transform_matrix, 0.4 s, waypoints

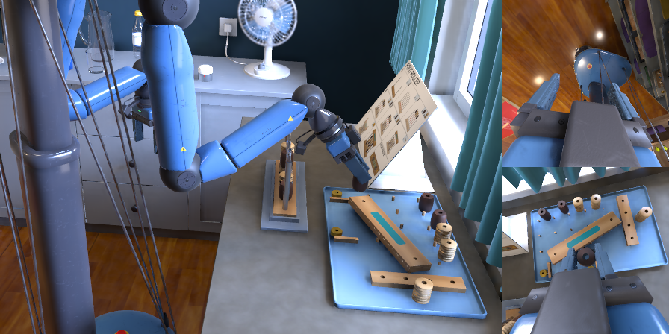R 482 -406 190, 48 -43 -76, -66 -75 0, 36. L 256 233 64, 0 0 -100, 10 -100 0, 94. Base. Camera -476 -1188 832, 55 69 -47, 80 -60 4
right matrix: 0.577 -0.658 0.484 0.482 -0.501 -0.753 -0.426 -0.406 0.645 0.003 -0.764 0.190; gripper: 0.036
left matrix: 0.995 0.100 0.002 0.256 0.100 -0.995 -0.004 0.233 0.001 0.004 -1.000 0.064; gripper: 0.094
base: 0.000 0.000 0.000

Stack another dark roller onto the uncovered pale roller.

right matrix: 0.579 -0.655 0.486 0.476 -0.502 -0.756 -0.421 -0.264 0.642 0.000 -0.766 0.226; gripper: 0.000
